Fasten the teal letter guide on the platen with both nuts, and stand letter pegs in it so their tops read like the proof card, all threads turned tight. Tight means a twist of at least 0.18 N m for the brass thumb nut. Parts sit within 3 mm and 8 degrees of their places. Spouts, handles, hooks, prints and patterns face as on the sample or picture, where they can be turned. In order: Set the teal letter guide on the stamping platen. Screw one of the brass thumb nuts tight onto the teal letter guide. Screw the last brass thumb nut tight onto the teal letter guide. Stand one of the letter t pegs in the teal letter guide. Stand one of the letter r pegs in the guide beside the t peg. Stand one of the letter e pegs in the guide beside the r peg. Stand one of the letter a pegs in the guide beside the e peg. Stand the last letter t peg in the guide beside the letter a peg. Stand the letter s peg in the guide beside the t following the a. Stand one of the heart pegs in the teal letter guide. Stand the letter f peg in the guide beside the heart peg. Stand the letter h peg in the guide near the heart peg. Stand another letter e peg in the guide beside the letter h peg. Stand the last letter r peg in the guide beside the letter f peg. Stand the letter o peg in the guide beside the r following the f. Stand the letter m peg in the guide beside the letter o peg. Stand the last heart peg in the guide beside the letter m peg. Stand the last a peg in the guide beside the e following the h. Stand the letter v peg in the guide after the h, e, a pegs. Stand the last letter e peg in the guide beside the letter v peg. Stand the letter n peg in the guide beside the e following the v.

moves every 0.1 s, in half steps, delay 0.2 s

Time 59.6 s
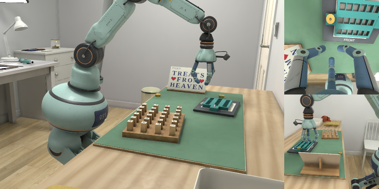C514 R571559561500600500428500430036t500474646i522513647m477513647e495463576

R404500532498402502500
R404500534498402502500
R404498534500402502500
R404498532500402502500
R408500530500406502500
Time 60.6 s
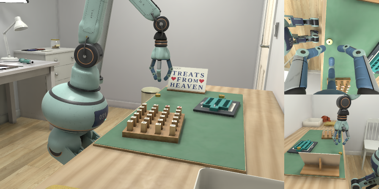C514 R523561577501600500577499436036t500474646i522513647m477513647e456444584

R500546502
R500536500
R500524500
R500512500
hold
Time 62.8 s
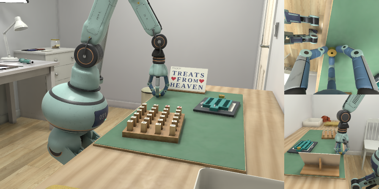C514 R522580577500600500580500440026t500480646i519510647m481511647e470448582

Rt500504498i494497496m505497497
Rt500505497i493496495m507496496
Rt500506498i493495497m508496497
R500492500
R500480500
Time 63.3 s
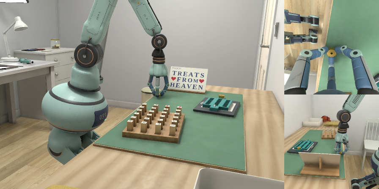C514 R522580577500600500580500440021t500482646i516509645m483509646e470448582

R500460500t500506498i492496497m507496497
R500444500i492496496
R500434500t500506497
R502432498500496502500t500507497i491495496m508495496
R510442488500486502500i491494495m509495495
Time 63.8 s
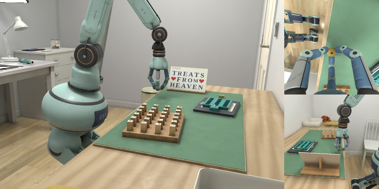C514 R522570577500600500580500440021t500482646i516509646m484509646e463446583

R520460478500470500500t500508496i490494495m510495495
R534480462500450500500
R544492450500430500500
R552498440498416500500
R558498434498408500500
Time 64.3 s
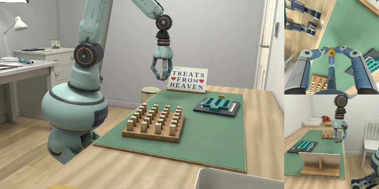C514 R527558572500600500592500460020t500482646i516509646m484509646e458444583

R560500432498404500500
R558500432498406500500
R558498432498404500500
R560498432498404500500
R560500432498404498500
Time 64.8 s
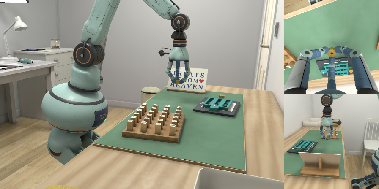C514 R544557552499600501586500551020t500482646i516509646m484509646e473449578

R558500432498404498500
R558498432498404500500
R560498432498404500500
R558500432498404500500
R556500434498406498500
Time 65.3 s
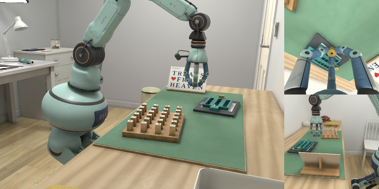C514 R560557533499600501512500599020t500482646i516509646m484509646e488459569

R552500442500416498500
R544504450500428500500
R530516464498450500500
R518524480498470498500
R508522492500484498500
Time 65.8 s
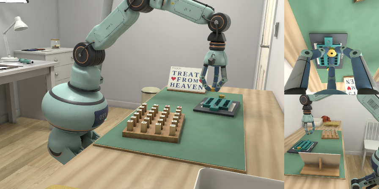C514 R574558517499600501439499579020t500482646i516509646m484509646e501473559

R502516498
R500508500
hold
hold
R500506500
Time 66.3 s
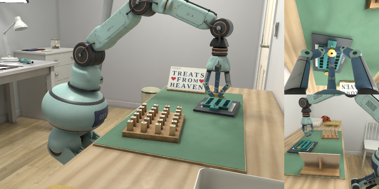C514 R576562516500600501431499572020t500482646i516509646m484509646e503477557

R500514502500502500500
R500522502
R500528500
R500530500
R500524500
R500516500
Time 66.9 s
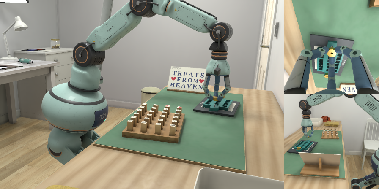C514 R576567516500600501432499573020t500482646i516509646m484509646e504478556

R500512500
R500510500
R500506500
hold
hold
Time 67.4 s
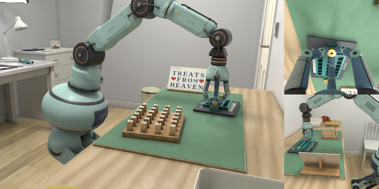C514 R576571516500600501432499573020t500482646i516509646m484509646e505480556

R500500500
hold
R500500500500502500500
R500500500500520500500
R500500500500544500500
R500500500500574500500
R500500500500600500500m509493496
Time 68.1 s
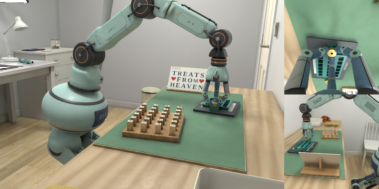C514 R576572516500600501436499577020t500483646i516509646m484510646e505480556

R500498500500612500500
R500498500500616500500
R500500500500618500500
R500500500502616500500
R500498500502616498500
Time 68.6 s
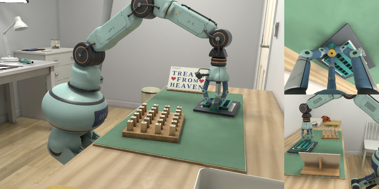C514 R576572516499600500523500597020t500482646i516509646m484510646e505480556

R500498500500616500500
R500498500500616500500
R500498500500616500500
R500498500500616500500
R500498500500616500500
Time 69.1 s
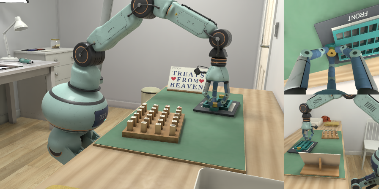C514 R576572516500600500597500524020t500482646i516509646m484509646e505480556

R500498500500616498500
R500498500500616498500
R500498500502618500500
R500498500502618500500
R500498500500616498500
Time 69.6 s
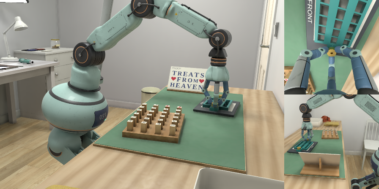C514 R576572516500600500566500424020t500482646i516509646m484509646e505480556

R500498500500614498500
R500498500500616500500
R500498500500616500500
R500498500500616498500i490496496m509493495
R498496500500616498500
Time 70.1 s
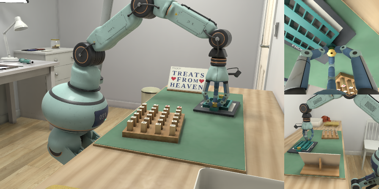C514 R576572516500600500461500408020t500482646i516509646m484509646e505480556

R498496500502616500500
R500498500502616500500
R500498500500596500500
R498496500500570500500
R500498500500540500500
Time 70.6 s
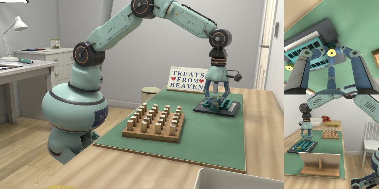C514 R576572516500600501400500493020t500482646i516509647m484509646e505480556

R500498500500516500500
hold
hold
R498498500500492500500t500506498i493496497m507496497
R498498500500478500500t500502499i498499499m502499499
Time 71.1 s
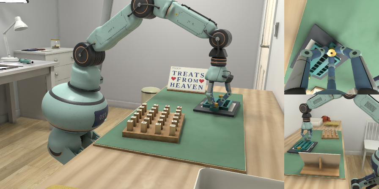C514 R576572516500600500404500527020t500482646i516509647m484509646e505480556

R500498500498440500500t500499500i501501500m499501500
R500498502498402500500t500497500i503502500m497502500
R500498502500386500500t500497500i503501500
R500498500500384500500
R500500500500384500500i502501500m499501500
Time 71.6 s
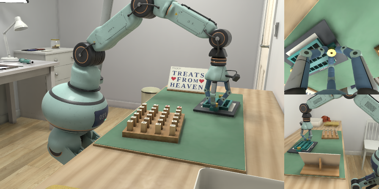C514 R576572516500600500401500484024t500480646i517511647m482509647e505479556

R500500500500384502500m499501500
R500500500498382502500t500499500m499501500
R500500500498382500500
R500500500500384500500m500501500
R500500500500382502500
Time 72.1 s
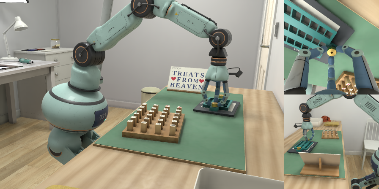C514 R576571516500600500471500404029t500478646i520512647m480511647e505479556

R500500500500382502500
R500500500500384500500
R500500500500382500500
R500500500498384500500
R500500500498384500500
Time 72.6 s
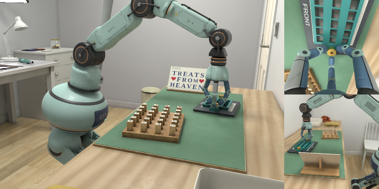C514 R576571516500600500573500432030t500477646i520512647m480511647e505479556

R500498500500382502500
R500498500500382502500
R500500500498384500500
R500500500498384500500
R500500500500384502500
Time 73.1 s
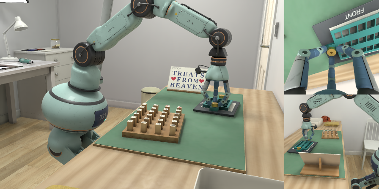C514 R576571516500600500593500537030t500477646i520512647m480512647e505479556

R500500500500384502500
R500500500498384500500
R500500500498384500500
R500500500500384500500
R500500500500390500500
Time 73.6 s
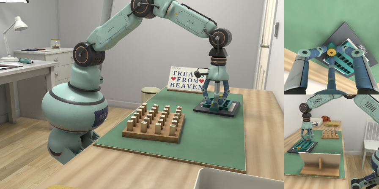C514 R576571516500600500509500600030t500477646i520512647m480512647e505479556

R500500500498404500500
R500500500498442500500
R500500500500480500500
hold
hold
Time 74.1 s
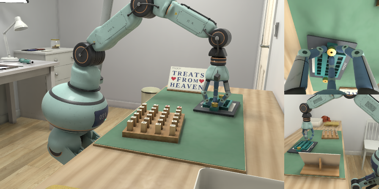C514 R576571516500600500428500569030t500477646i520512647m480512647e505479556

Rt500502500i498498500m502499500
Rt500504500i495497500m504498500
Rt500504500i496497500m504498500
Rt500501500i497498499m503498499
Rt500505498i493496497m507496497
Rt500507497i490494495m510495495
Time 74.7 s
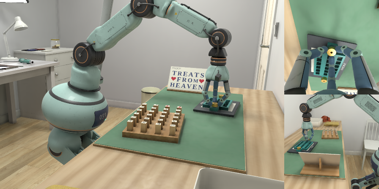C514 R576571516500600500427500568024t500480646i517510647m482510647e505479556

hold
R500500500500518500500t500507497m508495496
R500498500500544500500
R500498500500574500500i490495495m508494496
R500500500500600500500
R500500500502612500500t500507497
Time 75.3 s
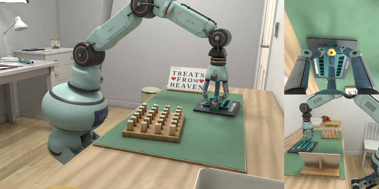C514 R576571516500600500445500583021t500481646i516509646m484509646e505479556

R500498500502616498500m509494496
R500500500500618500500
R500500500500618500500
R500500500502616500500
R498498500502616498500
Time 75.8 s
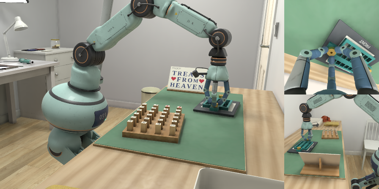C514 R576571516500600500547500588021t500481646i516509646m484509646e505479556

R498500500500616498500
R500500500500618500500
R500500500502618500500
R500500500502616498500
R498500500502618498500
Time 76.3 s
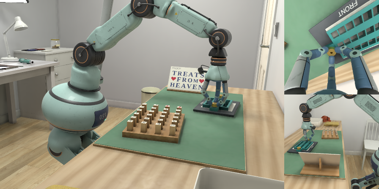C514 R576571516500600500600500497020t500481646i516509646m484509646e505479556

R498500500502618500500
R500500500500618500500
R500500500500616500500
R500500500502616498500
R500500500502618498500
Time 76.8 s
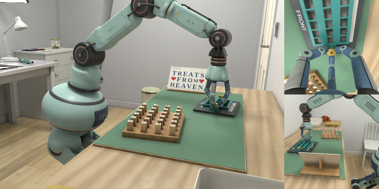C514 R576571516500600500541500409020t500482646i516509646m484509646e505479556

R500500500500618500500
R500500500500616500500
R500500500500616500500
R500500500500618498500
R500500500500618498500
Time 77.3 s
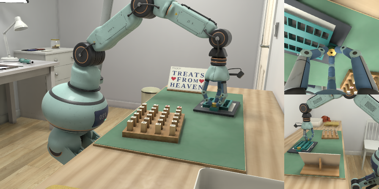C514 R576571516500600500445500416020t500482646i516509646m484509646e505480556

R500500500502616500500
R500500500502600500500
R500500500500576500500
R500500500500544500500
R500500500500518500500t500505498i493496496m506495496
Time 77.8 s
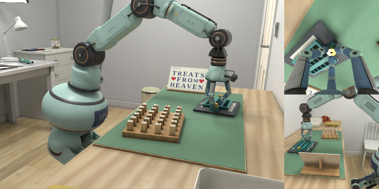C514 R576572516500600500401500514020t500481646i516509646m484509646e505480556

Rt500504499i493497497m506496497
hold
Ri494497497m505496497
R500500500500494500500t500502499i497499499m502498499
R500500500500486500500t500500499i501500500m499500500
R500500500500454500500t500497500i502501500m498501500
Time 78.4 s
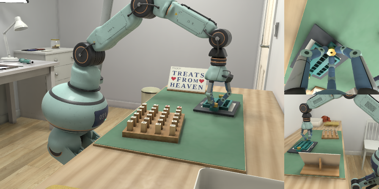C514 R576572516500600500404500527021t500481646i516509646m484509646e505480556

R500500500498412500500i503501500m498502500
R500500500498388500500t500498500
R500500502500384502500
R500500500500384502500i501501500m499501500
R500500500500382500500t500499500i501501500
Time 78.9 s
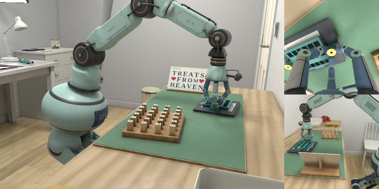C514 R576572516500600500405500469027t500478646i519511646m481511646e505479556

R500500500500384500500m499501500
R500500500498384500500
R500500500498382500500
R500498500500384502500
R500500500500382502500
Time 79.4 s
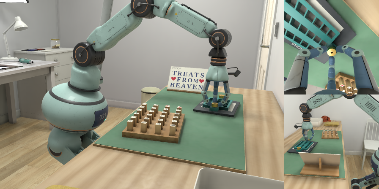C514 R576572516500600500486500401030t500477646i520511646m480512646e505479556

R500500500500382500500
R500500500500382500500
R500500500498384502500
R500500500498384502500
R500500500500384500500
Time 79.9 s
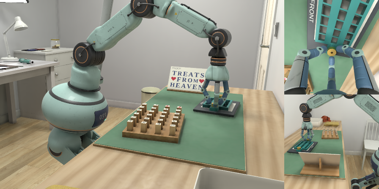C514 R576571516500600500583500444030t500477646i520512646m480512646e505479556

R500500500500382500500
R500500500500382502500
R500500500498382502500
R500500500498382500500
R500500500500382500500
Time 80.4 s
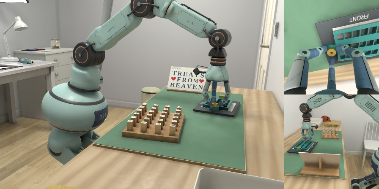C514 R576571516500600500587500549030t500477646i520512646m480512646e505479556

R500500500500382500500
R500500500498382500500
R500500500498382502500
R500500500498388502500
R500500500500398500500
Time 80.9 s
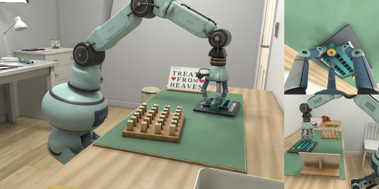C514 R576571516500600500494500600030t500477646i520512646m480512646e505479556

R500500500500430500500
R500500500500470500500
hold
hold
hold
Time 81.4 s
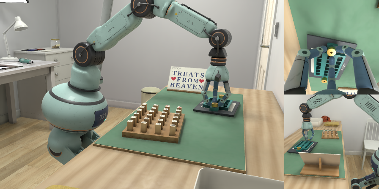C514 R576571516500600500428500569030t500477646i520512646m480512646e505479556

Rt500504500i496498500m503498500
hold
Ri496498500m504498500
Rt500501500i498499499m502498499
Rt500504498i494496497m505497497
Rt500505498m506496497
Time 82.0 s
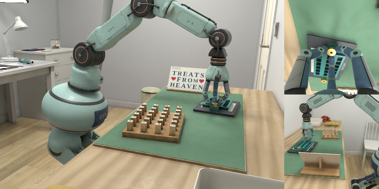C514 R576571516500600500427500568023t500480646i517510647m483510646e505479556

R500500500500514500500t500506498i493496497m507496497
R500500500500538500500i493496497
R500500500500566500500i492496497
R500500500500594500500
R500500500500612500500t500506497i492496496m507495497
R500500500502616498500t500507497i491495495m508495496
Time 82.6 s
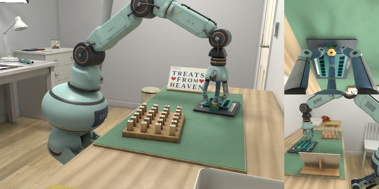C514 R576572516500600500443500582021t500481646i516509646m484510646e505479556

R500500500502618498500t500508497i490494495m509494496
R500500500500616500500
R500500500500616500500
R500500500502618500500t500507497
R500500500502618498500
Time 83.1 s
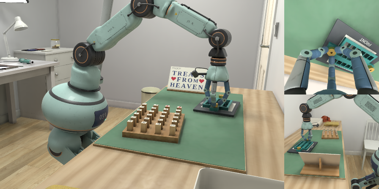C514 R576572516500600500553500585020t500482646i516509646m484510646e505479556

R500500500500616498500
R498500500500616500500
R498500500502616500500
R500500500502616498500
R500500500502618498500
